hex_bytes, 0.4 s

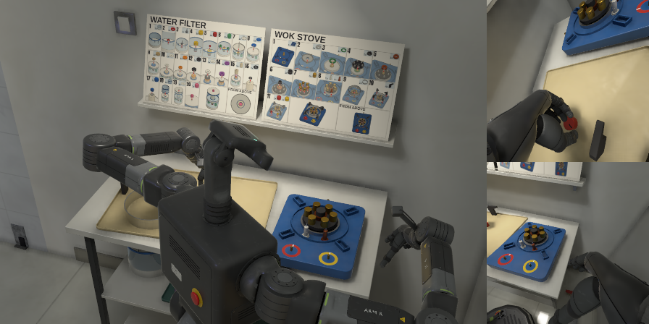R 409 1108 1199, -49 87 9, 36 11 92, 96, tips 15 -12 123, 21 106 124, 4 106 125, -13 107 122, -28 104 102. L -121 1203 1625, -20 98 -3, -90 -19 -39, 24, tips 15 -27 125, 21 -66 126, 4 -67 125, -12 -67 122, -28 -69 109. Base. Camera 1309, 0 56 83, 100 0 0

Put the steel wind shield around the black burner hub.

8067FF8008008008000008008008008008008008008008008008008008008008004F9A2F9B777C89973FC04800800800800800800800800800800800800800800800800800800
